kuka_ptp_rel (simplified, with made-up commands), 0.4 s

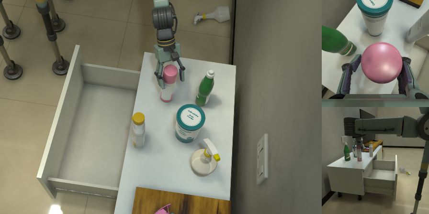R joints 21 91 94 77 100 56 -21, 561 -648 554, 9 -52 -85, -99 -17 0, 73. Torso joints 365. Camera 276 -1373 1779, 16 45 -88, 98 -21 7

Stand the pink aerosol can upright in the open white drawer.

PTP_REL {A1 0.34, A2 -0.92, A3 0.57, A4 -0.81, A5 0.38, A6 -0.75, A7 0.49}
GRIP(18.2)
